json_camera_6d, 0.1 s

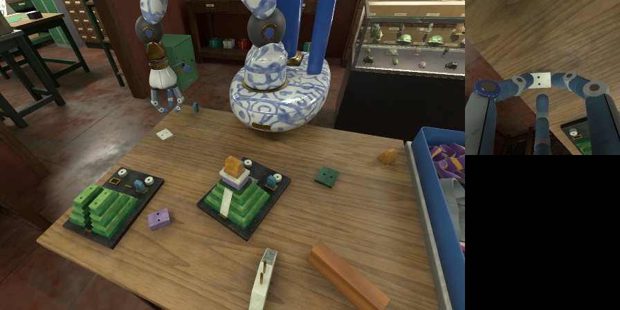R -222 -172 795, 4 72 69, 14 68 -72, 28, tips 0 -22 147, 19 11 146, -18 11 146. Base. Camera 1318, -7 -72 -69
{"arm": {"position": [-0.222, -0.172, 0.795], "rotation": [0.990, -0.127, 0.068, 0.137, 0.684, -0.717], "gripper": 0.028, "thumb": [0.000, -0.022, 0.147], "index": [0.019, 0.011, 0.146], "middle": [-0.018, 0.011, 0.146]}, "base": [0.000, 0.000, 0.000]}

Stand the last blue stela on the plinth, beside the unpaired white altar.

{"arm": {"position": [-0.197, -0.206, 0.844], "rotation": [0.997, -0.009, -0.073, -0.046, 0.695, -0.717], "gripper": 0.028, "thumb": [0.000, -0.022, 0.147], "index": [0.020, 0.011, 0.146], "middle": [-0.019, 0.011, 0.147]}, "base": [0.000, 0.000, 0.000]}
